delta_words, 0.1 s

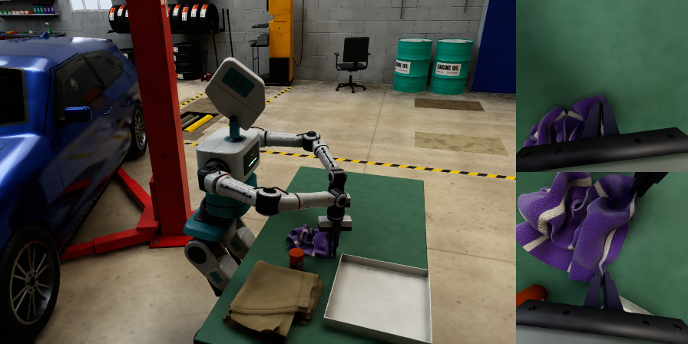R 279 1005 1344, -3 100 0, 100 3 4, 8. L 314 1007 1535, -3 100 0, 100 3 -4, 6. Base. Camera 1022, -1 42 91, 100 3 0

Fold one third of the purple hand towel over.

R left 5 down 5 near 1 tipleft 1 close 3 L left 3 down 3 tipaway 0 close 3 B500500500
